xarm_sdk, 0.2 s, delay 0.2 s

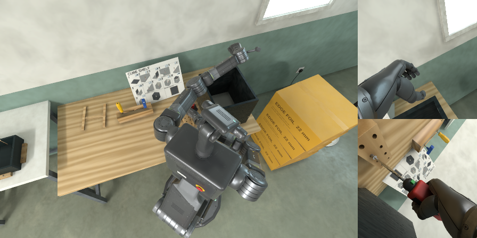R 386 298 963, 92 39 -9, -40 91 -13, 0, tips 19 38 119, 20 51 121, 6 31 98, -10 35 107, -24 47 99. L 766 199 1170, 45 3 -89, -63 -70 -34, 48, tips 15 -16 125, 21 -78 126, 4 -78 125, -12 -78 122, -27 -81 110. Base. Camera -278 -88 2033, 41 31 -86, 58 -81 -2
right.set_servo_cartesian([386.2, 297.6, 962.6, -124.7, 80.7, -101.5])
right.set_gripper_position(0)
right.move_thumb(19.0, 37.6, 119.4)
right.move_index(20.3, 50.6, 120.7)
right.move_middle(5.6, 30.7, 98.1)
right.move_ring(-10.2, 35.3, 106.8)
right.move_little(-24.0, 47.1, 99.3)
left.set_servo_cartesian([765.6, 198.5, 1169.7, -159.2, -17.4, -48.4])
left.set_gripper_position(421)
left.move_thumb(15.0, -15.7, 124.5)
left.move_index(20.9, -78.1, 125.6)
left.move_middle(3.7, -78.5, 125.0)
left.move_ring(-12.4, -78.5, 121.9)
left.move_little(-27.3, -81.0, 109.6)
base.move(0.0, 0.0, 0.0)

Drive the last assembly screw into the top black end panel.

right.set_servo_cartesian([386.4, 297.5, 961.5, -124.5, 80.9, -101.4])
right.move_thumb(19.6, 69.3, 104.9)
right.move_index(19.4, 34.0, 112.9)
right.move_middle(6.3, 22.7, 83.1)
right.move_ring(-10.2, 32.8, 104.6)
right.move_little(-19.2, 38.3, 93.9)
left.set_servo_cartesian([765.7, 198.7, 1169.7, -159.2, -17.4, -48.4])
left.move_thumb(14.6, -16.2, 124.7)
left.move_index(20.9, -77.4, 125.6)
left.move_middle(3.8, -77.7, 125.7)
left.move_ring(-12.3, -78.4, 122.0)
left.move_little(-27.4, -81.0, 109.6)
base.move(0.1, -0.1, 0.0)
